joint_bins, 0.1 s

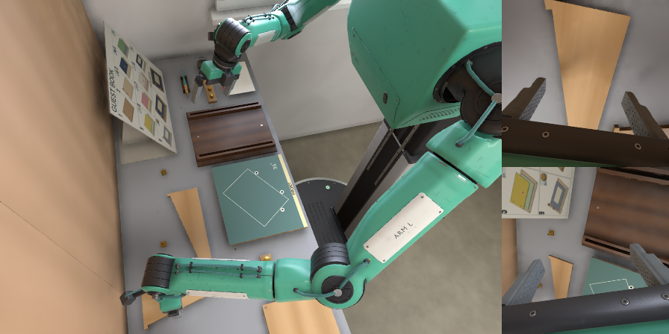R joints 12 35 -26 128 28 -102 110, 474 -239 248, 33 0 -94, -88 -37 -31, 110. L joints 43 20 -48 52 44 -78 19, 687 259 45, 0 -1 -100, -2 -100 1, 98. Torso joints 855. Base. Camera 577 490 1019, -17 -50 -85, -97 26 4

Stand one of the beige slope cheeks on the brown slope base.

128 128 128 128 128 128 128 255 128 126 128 122 128 131 126 227 128 128 128 128
